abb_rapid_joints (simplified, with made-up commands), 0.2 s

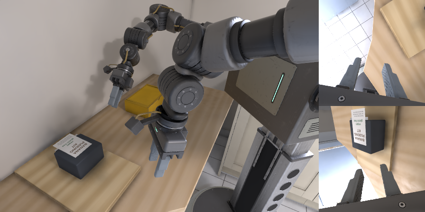R joints 107 47 -113 108 -31 0 2, 612 -178 1101, 44 58 -69, -30 -63 -72, 32. L joints 130 19 -126 111 -57 16 -1, 535 171 1132, 21 1 -98, 2 -100 0, 40. Torso joints 794. Base. Camera 627 483 1517, -24 -80 -55, -96 27 3
T_ROB_R: MoveAbsJ [106.7,47.1,-112.8,108.2,-30.6,0.1,2.4], v10, fine, tool0;
T_ROB_R: g_MoveTo 32.1;
T_ROB_L: MoveAbsJ [130.1,19.1,-126.3,110.8,-57.0,16.1,-1.3], v10, fine, tool0;
T_ROB_L: g_MoveTo 40.4;
Set_torso [794.2];
Set_base [0.0,0.0,0.0];

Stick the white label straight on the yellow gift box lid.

T_ROB_R: MoveAbsJ [100.4,44.2,-111.8,97.4,-24.2,0.8,2.2], v300, fine, tool0;
T_ROB_R: g_MoveTo 26.4;
T_ROB_L: MoveAbsJ [130.2,19.1,-126.3,110.7,-57.0,16.2,-1.4], v10, fine, tool0;
